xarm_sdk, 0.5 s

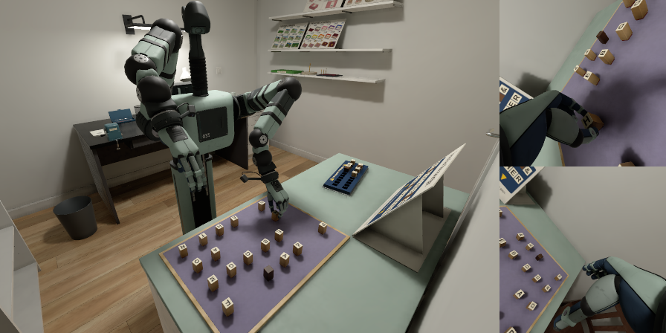R 483 -293 302, 0 0 -100, 100 0 0, 81, tips 13 -10 103, 18 89 104, 3 90 105, -11 90 102. L 483 11 40, 0 1 -100, -100 10 0, 13, tips 13 -22 104, 13 -58 105, 5 -36 62, -8 -34 55. Base. Camera 924 -499 561, -67 59 -45, 66 75 -1
right.set_servo_cartesian([482.8, -293.1, 302.2, -179.9, -0.1, 90.0])
right.set_gripper_position(850)
right.move_thumb(12.5, -10.3, 103.3)
right.move_index(17.8, 89.0, 104.3)
right.move_middle(3.3, 89.6, 105.3)
right.move_ring(-10.5, 89.9, 102.2)
left.set_servo_cartesian([483.2, 10.7, 39.8, 180.0, 0.8, -95.6])
left.set_gripper_position(135)
left.move_thumb(13.0, -21.6, 104.2)
left.move_index(13.3, -57.7, 105.1)
left.move_middle(5.3, -36.3, 62.2)
left.move_ring(-8.1, -33.6, 55.4)
base.move(0.0, 0.0, 0.0)

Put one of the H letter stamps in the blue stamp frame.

right.set_servo_cartesian([482.4, -293.0, 302.4, -179.9, 0.0, 90.0])
left.set_servo_cartesian([482.8, 10.0, 36.2, 180.1, 0.7, -95.6])
left.set_gripper_position(0)
left.move_thumb(13.6, -36.7, 100.1)
left.move_index(14.4, -42.4, 101.0)
left.move_middle(5.4, -37.0, 59.4)
left.move_ring(-8.6, -33.6, 53.2)
